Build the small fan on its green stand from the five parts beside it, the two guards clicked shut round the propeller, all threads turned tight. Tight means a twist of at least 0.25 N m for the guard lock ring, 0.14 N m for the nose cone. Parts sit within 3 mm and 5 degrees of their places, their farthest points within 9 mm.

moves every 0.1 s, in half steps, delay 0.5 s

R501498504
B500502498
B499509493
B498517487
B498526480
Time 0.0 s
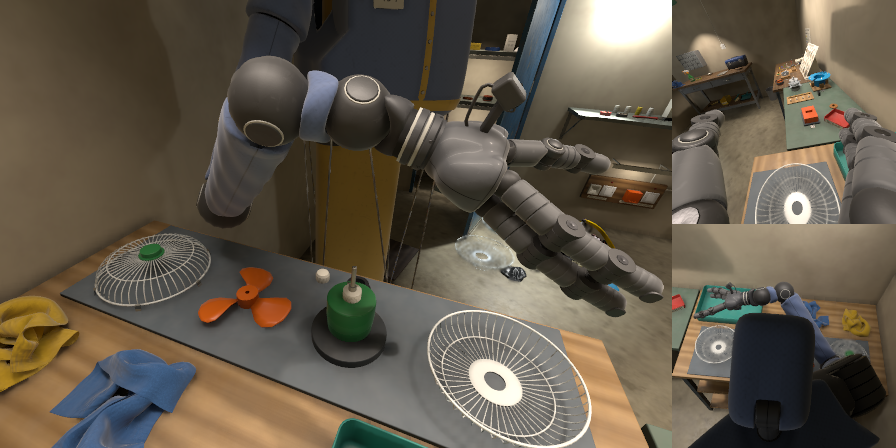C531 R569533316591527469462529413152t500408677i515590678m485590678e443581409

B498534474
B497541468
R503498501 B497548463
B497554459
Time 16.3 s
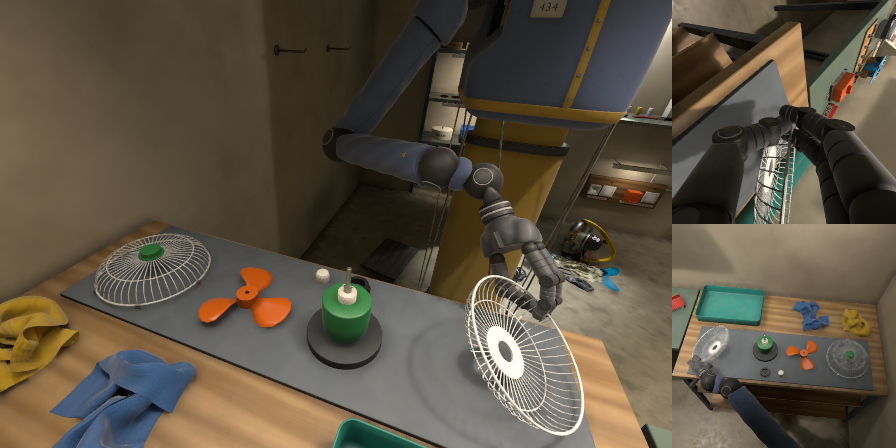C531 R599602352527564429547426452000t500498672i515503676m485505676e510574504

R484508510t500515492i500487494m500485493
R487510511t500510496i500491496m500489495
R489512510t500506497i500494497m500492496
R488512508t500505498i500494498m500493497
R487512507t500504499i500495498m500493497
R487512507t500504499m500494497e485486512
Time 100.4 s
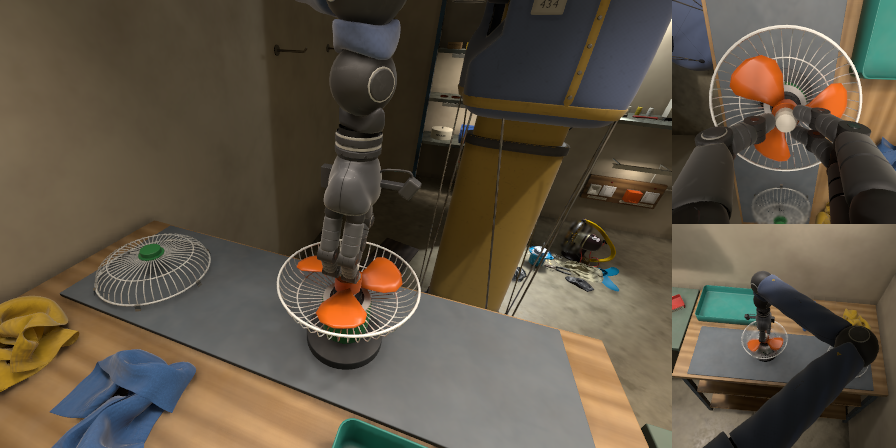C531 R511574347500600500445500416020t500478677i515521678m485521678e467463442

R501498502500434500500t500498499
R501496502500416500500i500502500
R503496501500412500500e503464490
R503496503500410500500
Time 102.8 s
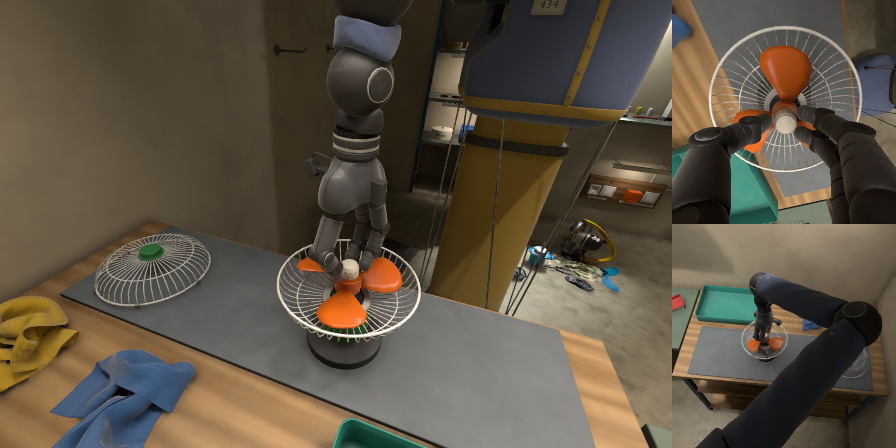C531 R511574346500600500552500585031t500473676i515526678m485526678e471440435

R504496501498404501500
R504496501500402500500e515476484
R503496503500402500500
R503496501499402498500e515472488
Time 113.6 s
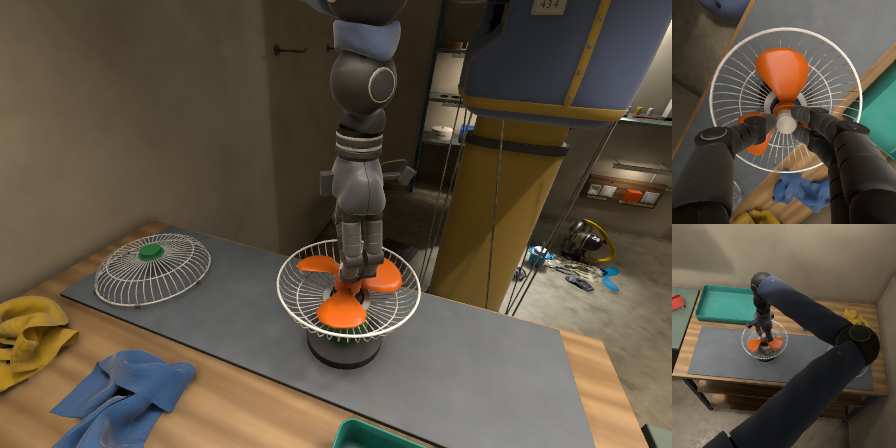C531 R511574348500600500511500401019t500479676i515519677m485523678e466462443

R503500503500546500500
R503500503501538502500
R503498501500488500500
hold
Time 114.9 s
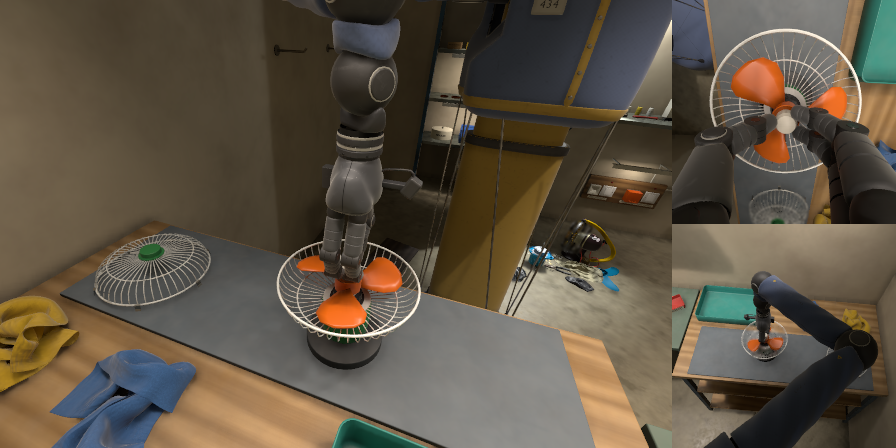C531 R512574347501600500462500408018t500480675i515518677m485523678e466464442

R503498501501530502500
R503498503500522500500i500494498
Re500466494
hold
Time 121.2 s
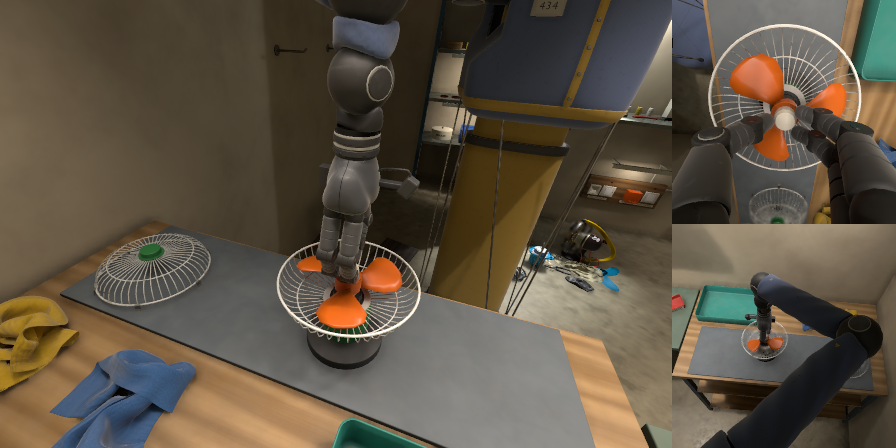C531 R510571347500600499463499407026t500474676i515524678m485522677e468447441

R408508535500492500500e481506549
R406510536501494502500e484508544
R407510537501494502500e485510541
R407510537501494502500e487510536
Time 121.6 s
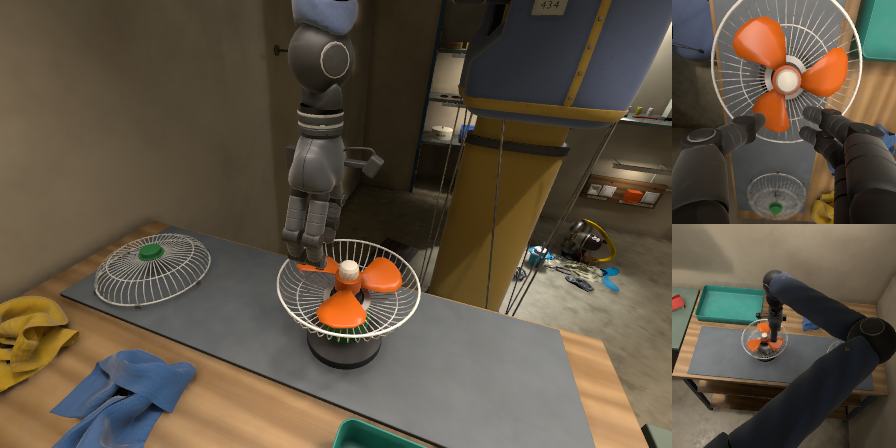C531 R494570354500600500466500406049t500463676i515535678m485534678e462446453

R405512538501494502500e487520536
R408510535498494501500
R405512538498494501500
R407512537501494502500
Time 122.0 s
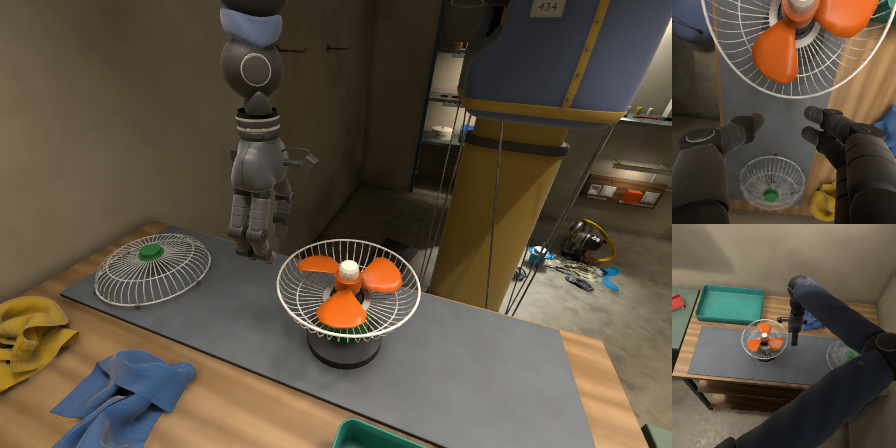C531 R472573361500600500471500404050t500463676i515536678m485536678e458447463

R406510536501494502500e497506514
R406510536499494503500
R406508536499494503500
R407510537501496502500
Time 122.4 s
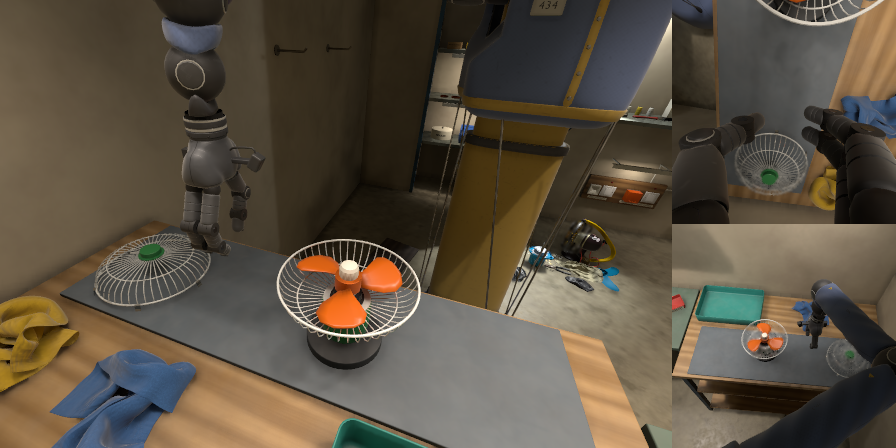C531 R450576370501600500476500403050t500463676i515536678m485536678e456450472

R409512537501494502500e499512492
R412516533499494503500e502514487
R423520529499494503500e505522479
R447526523e505526477
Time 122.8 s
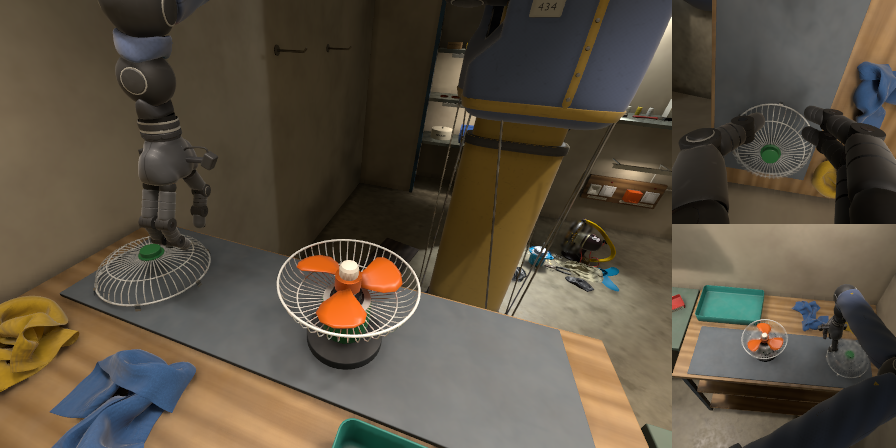C531 R429579378501600500481500402050t500463676i515536678m485536678e455451476

R472522512501496502500
R492514507
hold
R504496501
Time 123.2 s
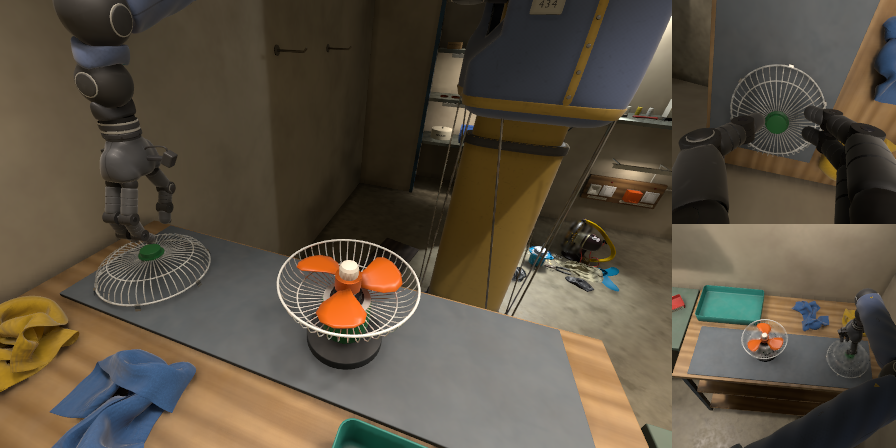C531 R408584385501600500485500401050t500463676i515536678m485536678e455454475

R504496501
hold
hold
hold
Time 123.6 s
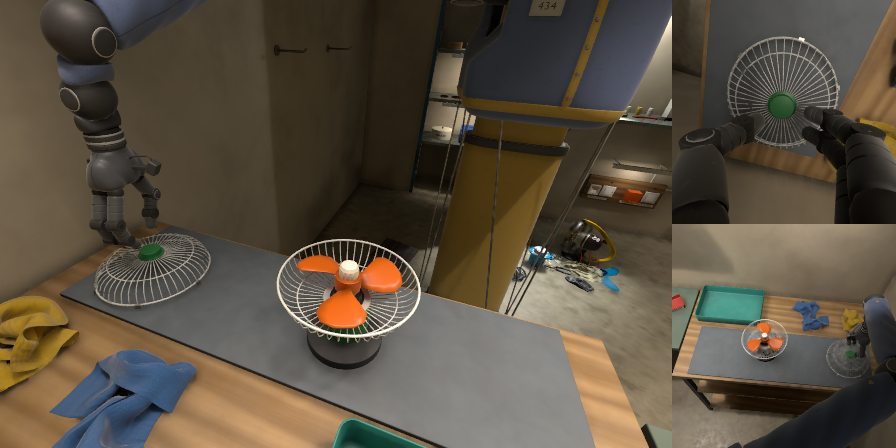C531 R402588388501600500488501401050t500463676i515536678m485536678e455456474

hold
hold
hold
hold
R504494501
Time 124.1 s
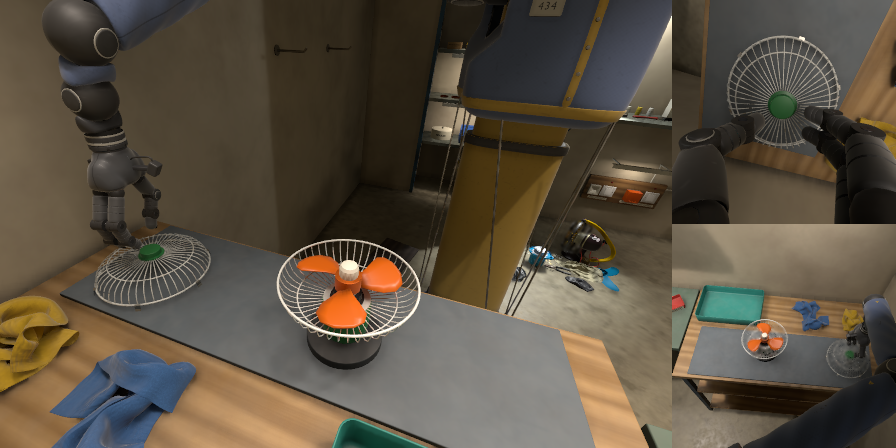C531 R402588388500600500488500401050t500463676i515536678m485536678e455456474

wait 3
R508512504
R513528506
R513534506
R508530504
R506526504
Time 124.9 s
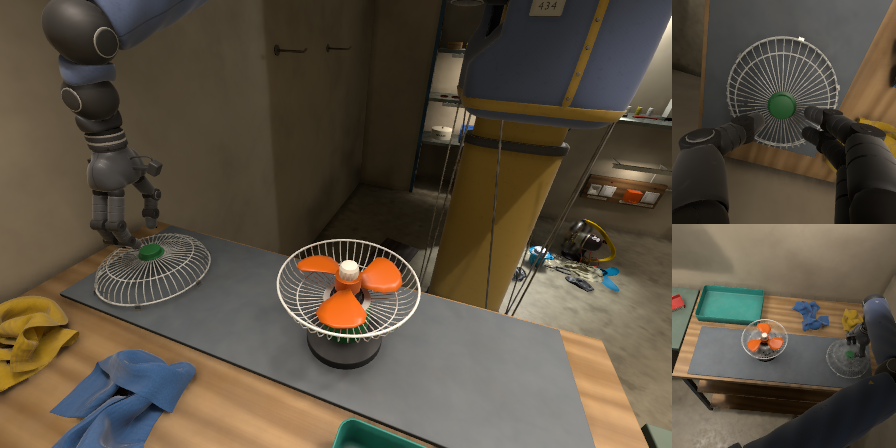C531 R402588388500600500488500401050t500463676i515536678m485536678e455456474

R505520502
R504510501
hold
hold
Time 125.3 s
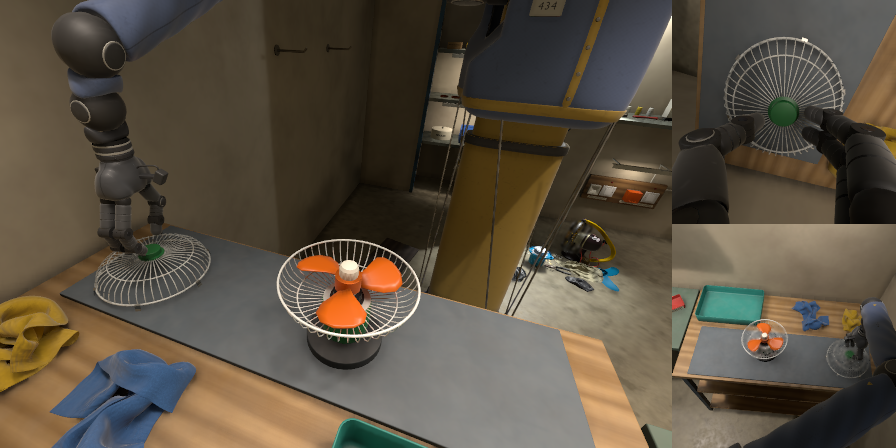C531 R404595388500600501488501401050t500463676i515536678m485536678e455460473

hold
hold
hold
Rt500504500i500496500m500497500
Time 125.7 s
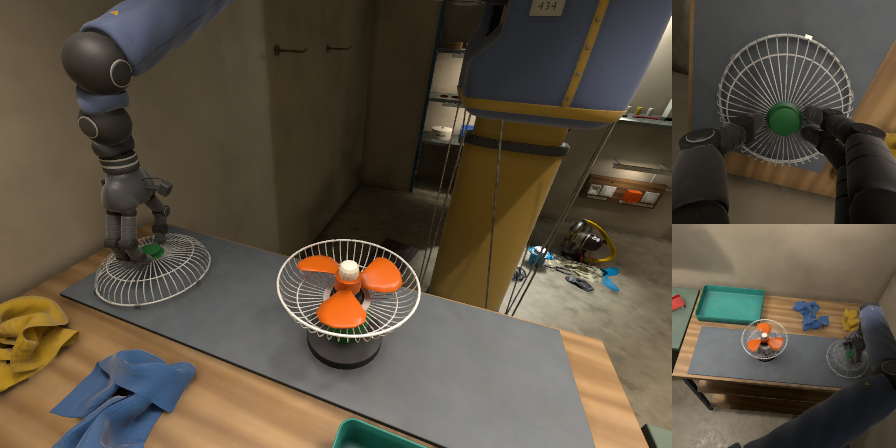C531 R404599389500600500488500401050t500463676i515535678m485536678e455462473

Rt500512500i500489500m500489500
Ri500489500
Rt500501500i500499500m500499500
Rt500506497i500497498m500497498
R503498501t500515494i500491497m500491497
R503494501t500525491i500481495m500481495
R508478499i500481495
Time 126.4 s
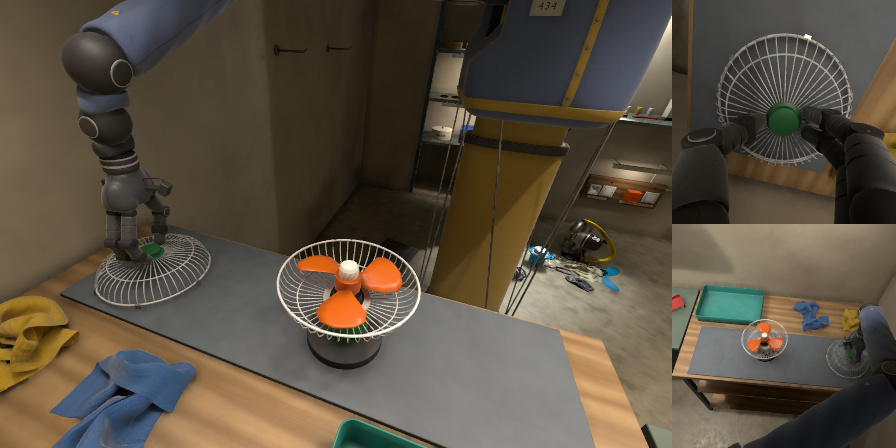C531 R404599388500600500488500401039t500469677i515530678m485531678e455462473

R516462497i500481494
R533444490t500520492i500479493m500480493e499476498
R550432484e499468503
R562422478e499466504
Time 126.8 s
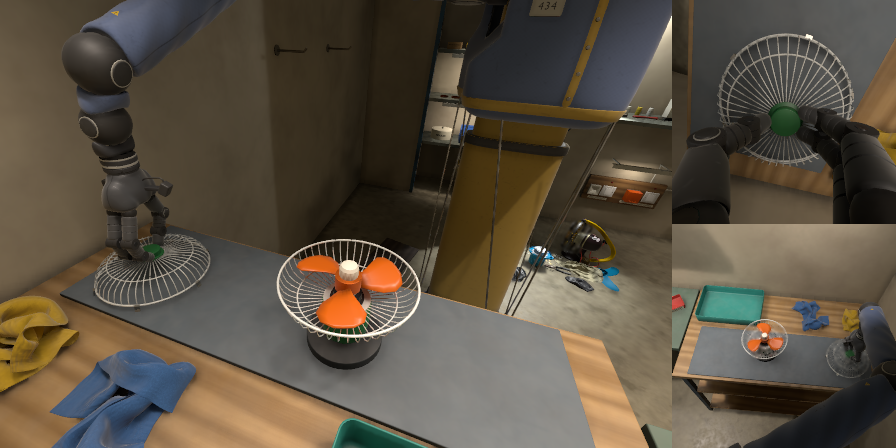C531 R404599388500600500488500401033t500472675i515528677m485528677e455462473

R566420476e501468502
R567416474e502470495
R567416474e503468497
R567420474e504468494
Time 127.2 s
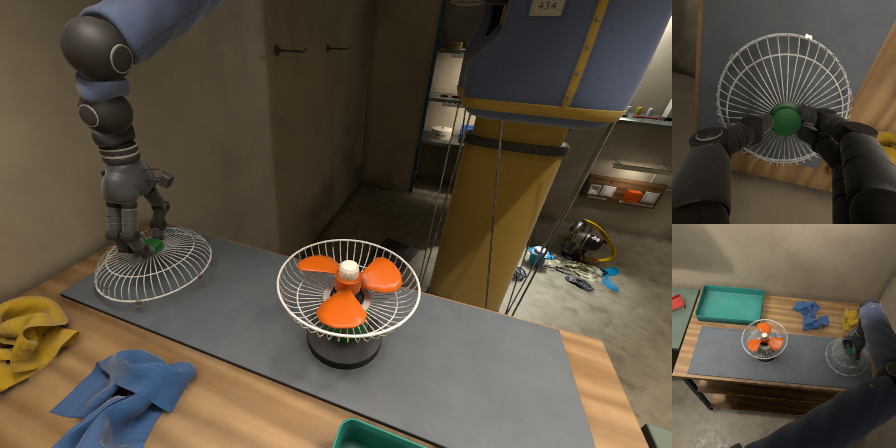C531 R409590387500600500488500401031t500475675i515528678m485529678e455455477

R569420473e505472490
R577428472e506476481
R585442470e506482476
R592460465e508486469
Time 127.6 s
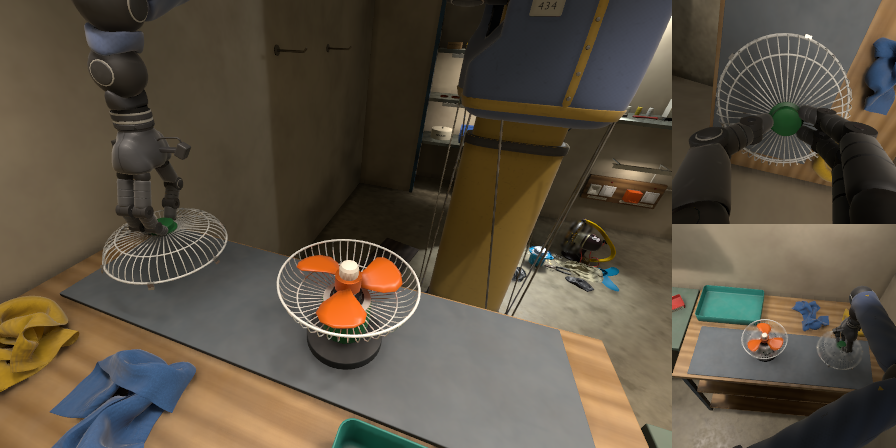C531 R423573381499600500488500401031t500475675i515528678m485528678e454447480

R595476464e509490465
R602488464e509496461
R600496464e511502454
R600500464e513500448
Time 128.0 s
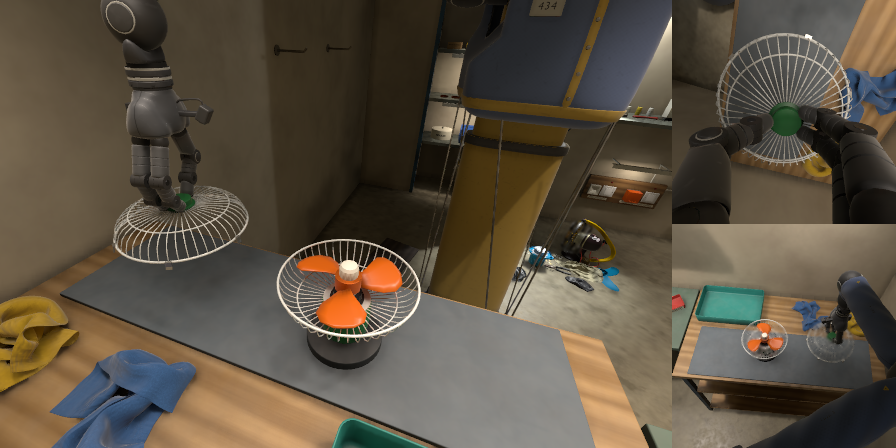C531 R438557375499600500488500401031t500475675i515528678m485528678e455440478

R600500464e520480442
R600498464e522478441
R602496464e520492444
R600498466e522502441
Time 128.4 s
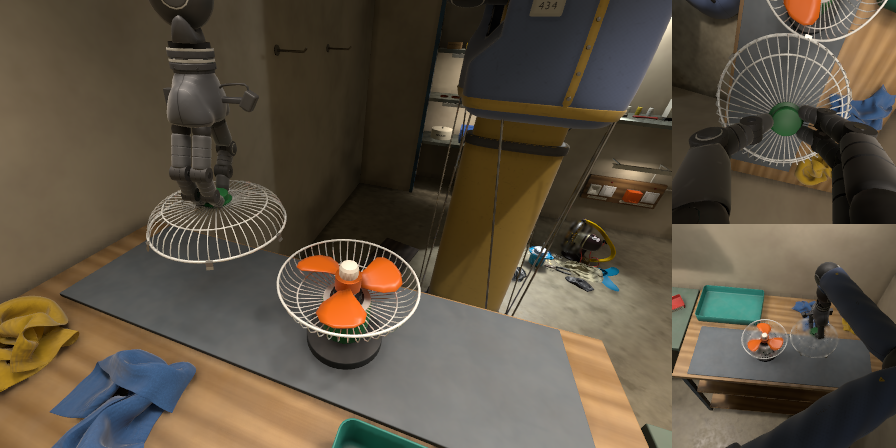C531 R459553367499600500487500401031t500475675i515528678m485528678e458438470

R599500467e523502441
R596500466500500500500e525502440
R589498468t500519493i500479492e523508445
R568496476e519506457
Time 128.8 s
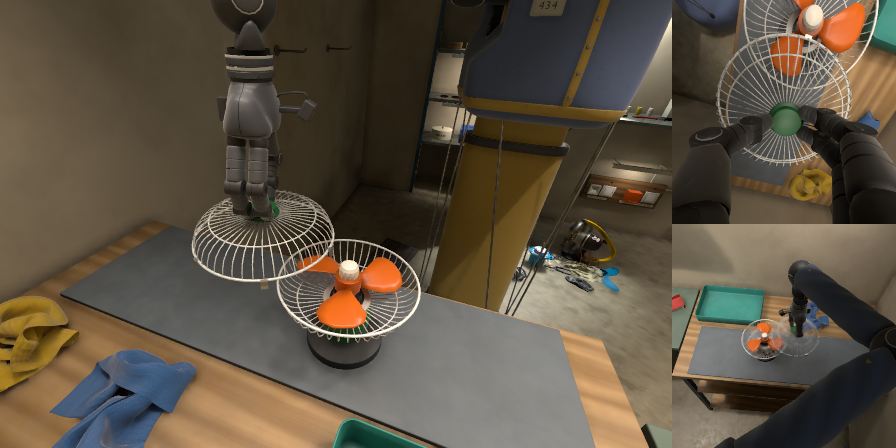C531 R481554358499600500487500401031t500475675i515528678m485528678e462434458

R544496486
R523498494
R510496499
hold
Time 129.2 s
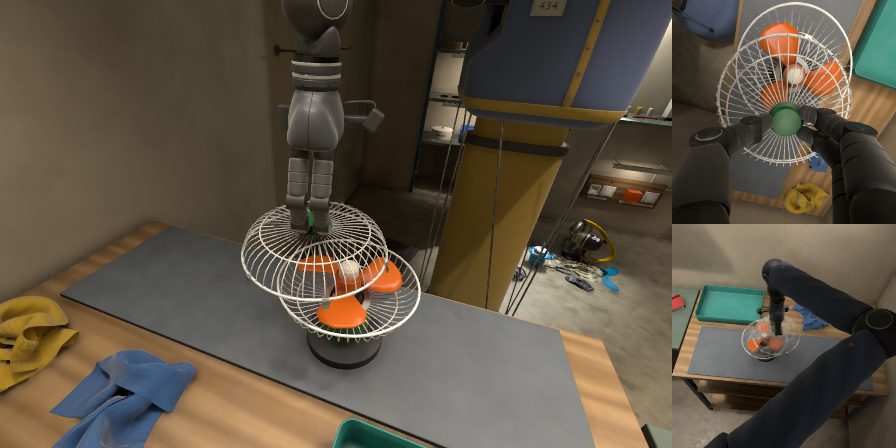C531 R502555350499600500487500401031t500475675i515528678m485528678e468434445

hold
hold
hold
hold
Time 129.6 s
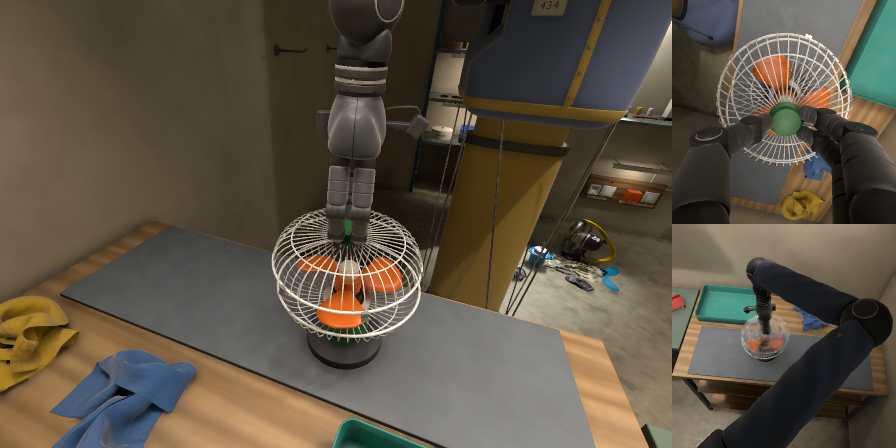C531 R510555347499600500487500401031t500474675i515528678m485528678e469434441

hold
hold
hold
R503498501
hold
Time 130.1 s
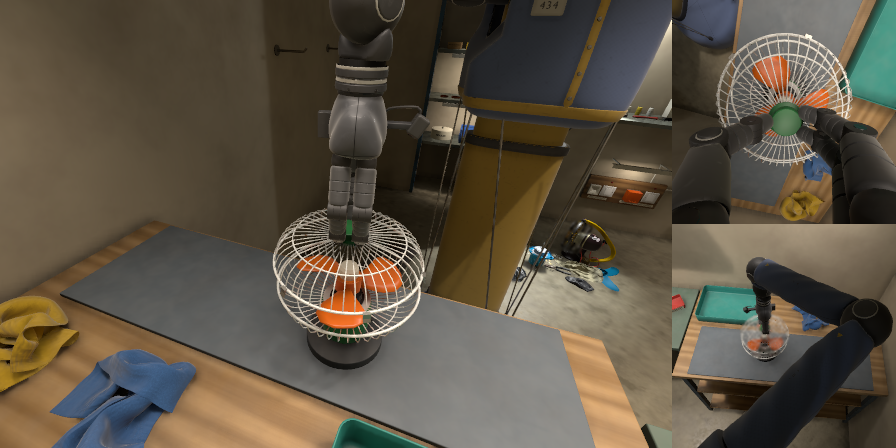C531 R510555347500600500487500401031t500474675i515528678m485528678e469434441

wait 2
R506512504496500499500
R508528504494500500500
R506538504
R504538501
R504530501e499520496
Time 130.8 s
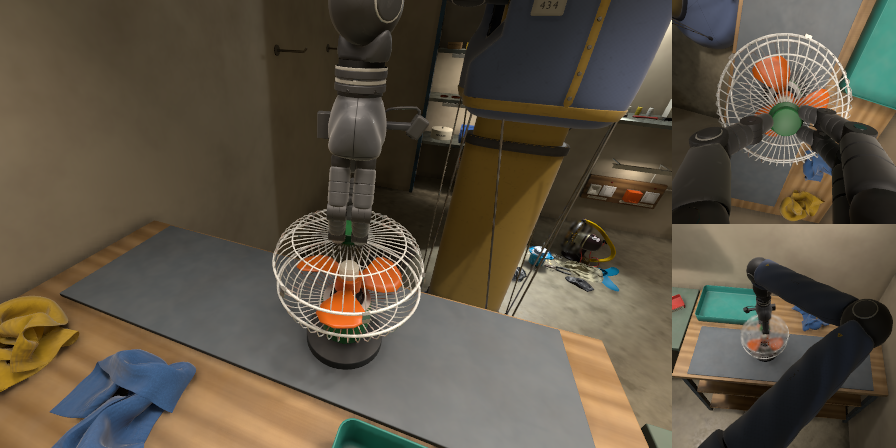C531 R510555347500600500487500401031t500474675i515528678m485528678e469434441

R503516501e499510498
R503508501e498508501
R503512501e499510498
R503518501
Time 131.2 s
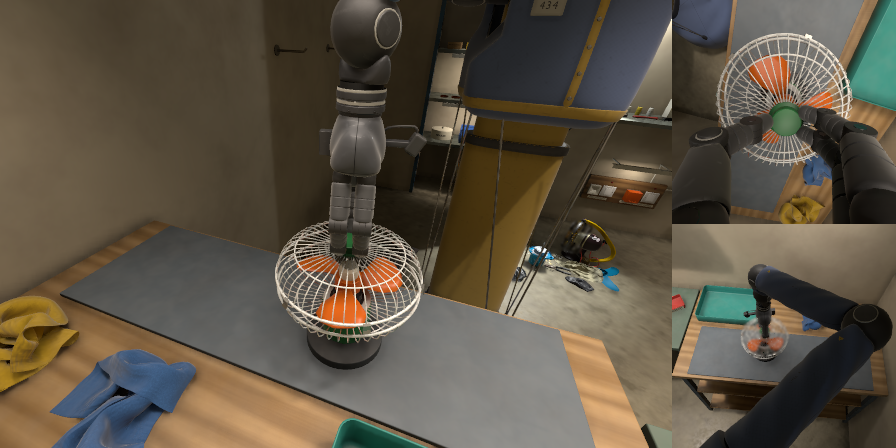C531 R511563347500600498488498401031t500474675i515528678m485528678e468439441

R501522502t500522492i500482494m500482494
R501524502
hold
hold
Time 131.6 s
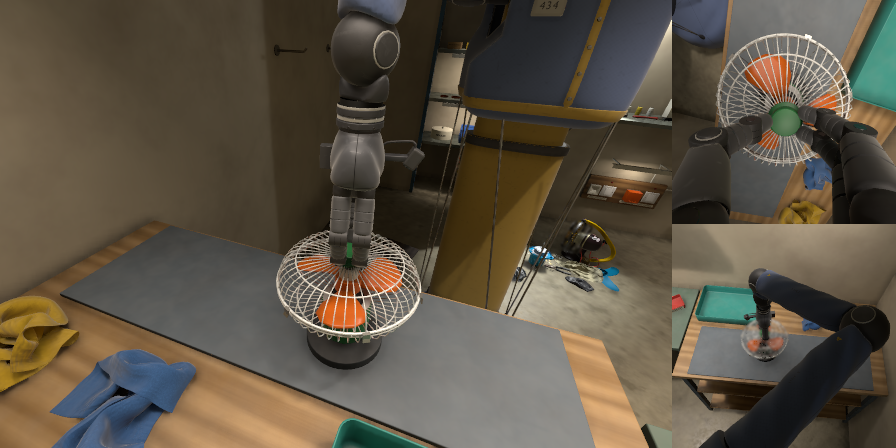C531 R511566347500600497487497401032t500474675i515527678m485528678e468440441

R501514502
R501506502
R501500502
R503494501
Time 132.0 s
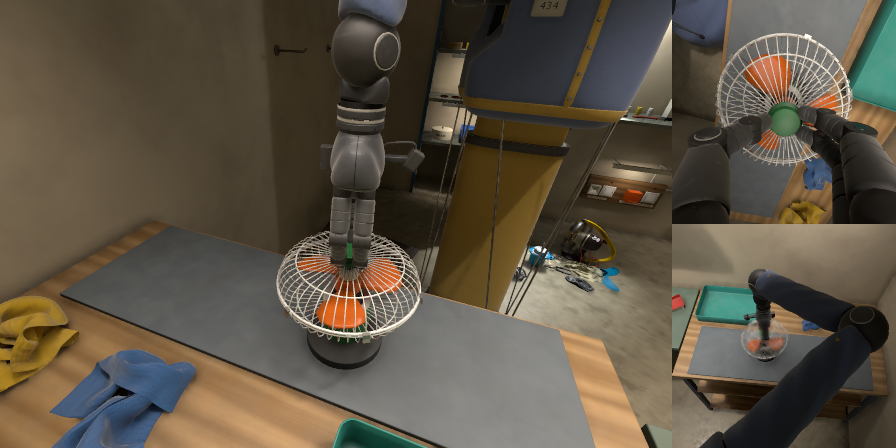C531 R511566347500600497487497401032t500473675i515527678m485528678e469440441

R503492501
hold
hold
hold
R502490499
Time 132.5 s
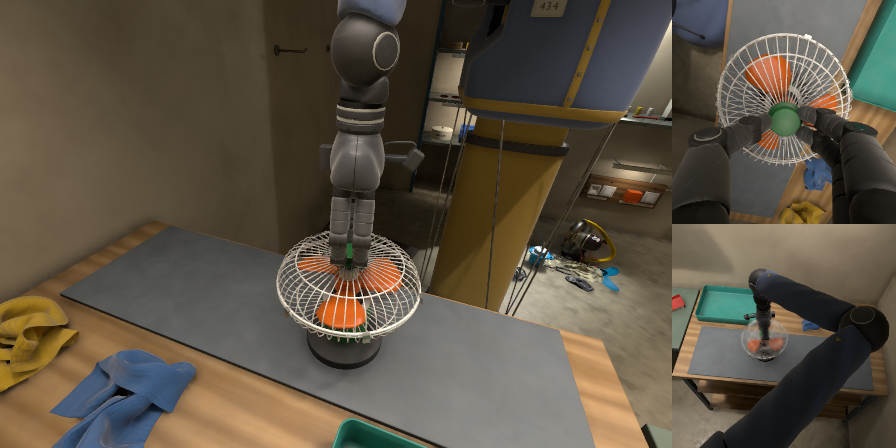C531 R511566347500600497488497401032t500473676i515527678m485528678e468440441

hold
hold
R503496501
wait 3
R503494501500502500500t500513496i500488497m500489497
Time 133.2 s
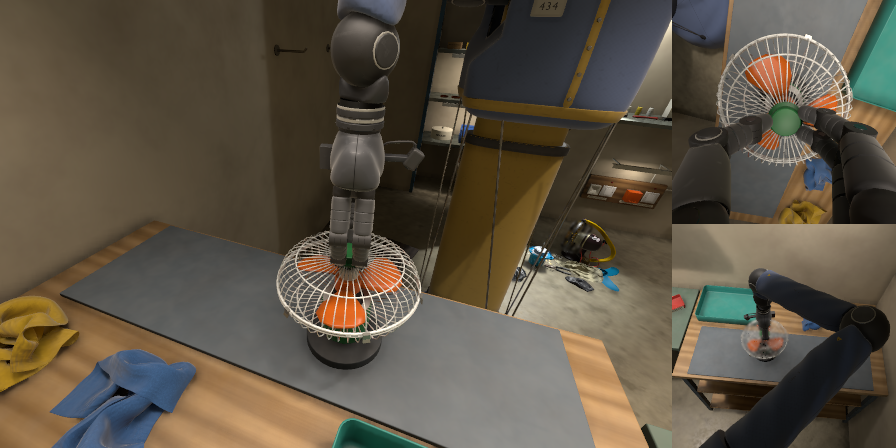C531 R511566347500600497488497401032t500474676i515527678m485528678e468440441

R502492499t500502499i500498499m500498499
Rt500499500i500501500m500501500
R502488499t500498500i500503500m500503500
R503472501500498500500t500497500i500505500m500505500
R504452505t500494500i500507500m500507500
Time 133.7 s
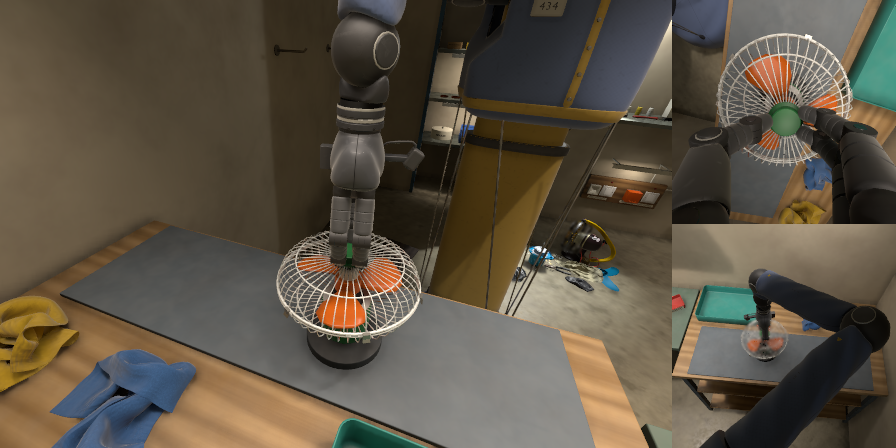C531 R511566348500600497487497401032t500474676i515528678m485528678e468440442

R509432520t500486500i500513500m500513500
R518422538t500487500e492462532
R524430555e489464540
R528444566m500503500e486474545
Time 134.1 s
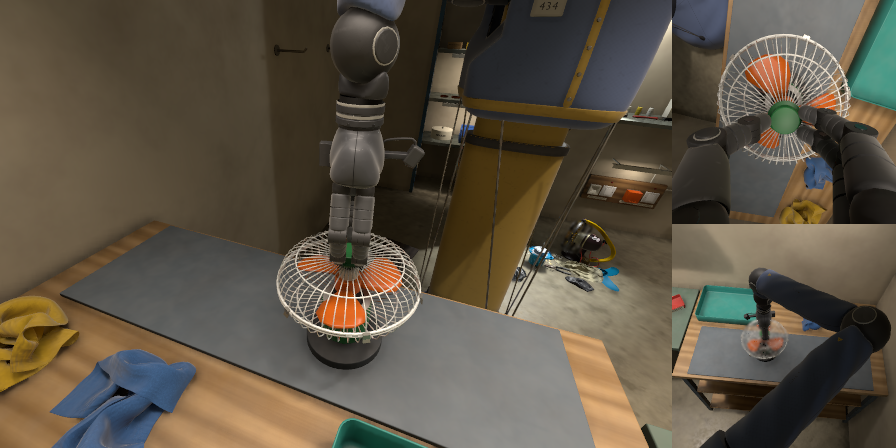C531 R511563347500600497487497401037t500471676i515530678m485530678e468439442

R523462558t500498501e493470534
R518476538e501464521
R511488519e505474507
Re501496502
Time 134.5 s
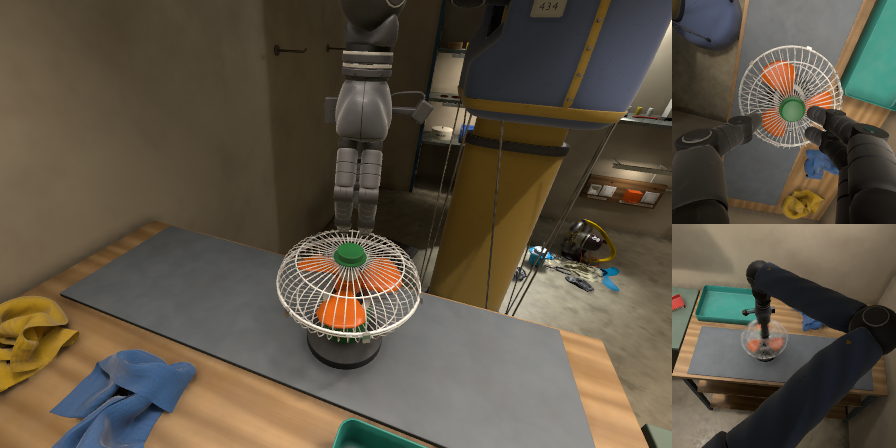C531 R514548355500600496488496401062t500457676i515541678m485542678e466431450

hold
hold
hold
hold
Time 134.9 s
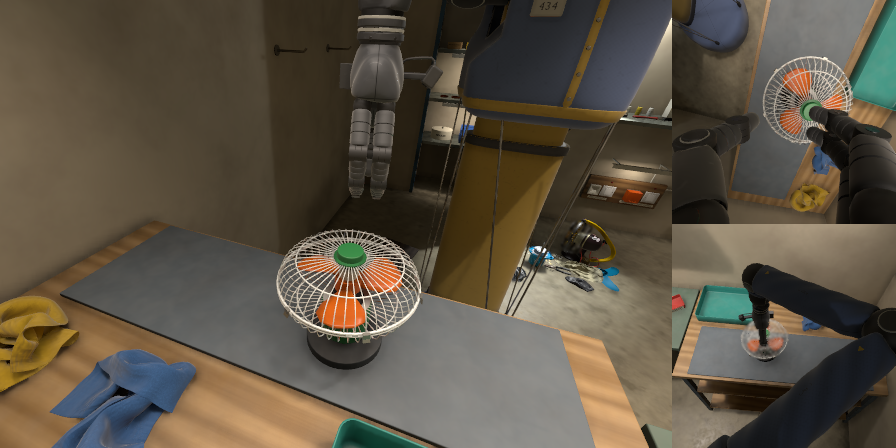C531 R517543364500600496488496401065t500455677i515542678m485543678e465424455

hold
R504496501
hold
hold
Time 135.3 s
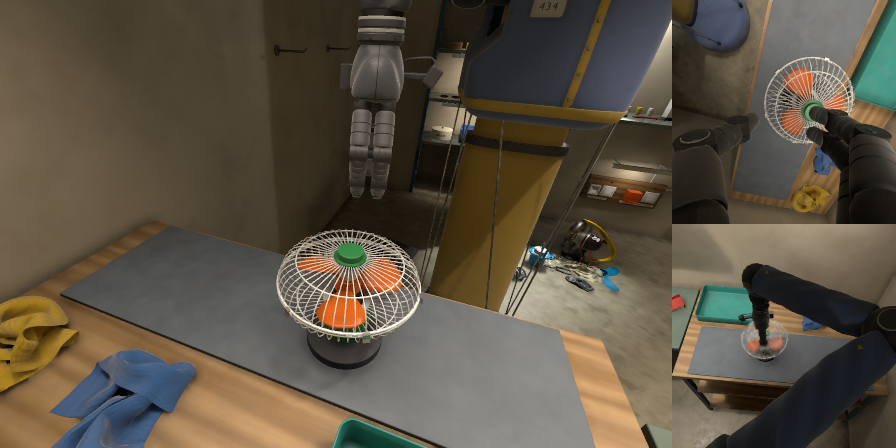C531 R517543364500600497488497401065t500455677i515542678m485543678e465424455

hold
hold
hold
hold
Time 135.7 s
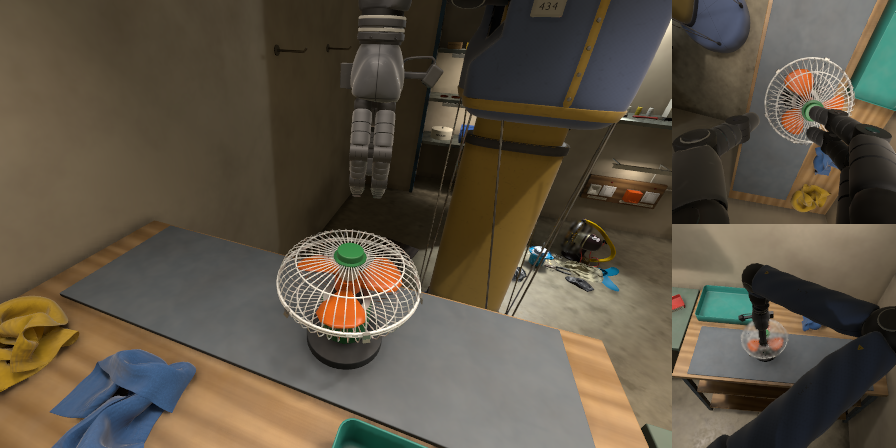C531 R517543364500600497488497401065t500455677i515542678m485543678e465424455

hold
hold
hold
hold
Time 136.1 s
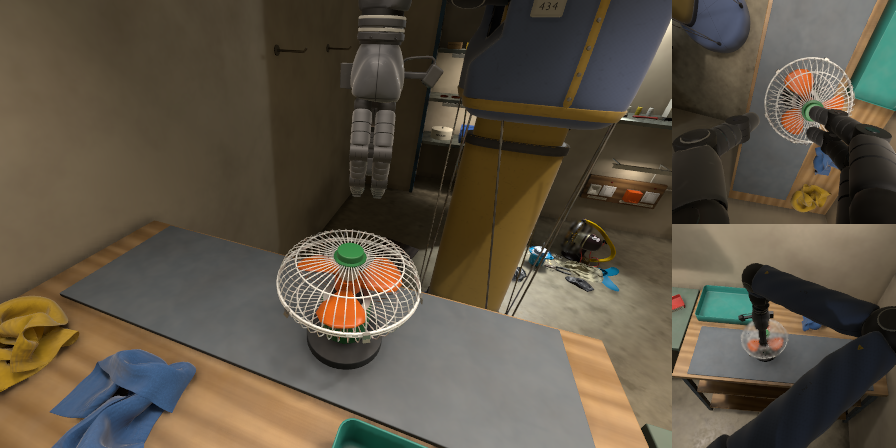C531 R517543364500600497488497401065t500455677i515542678m485543678e465424455

done
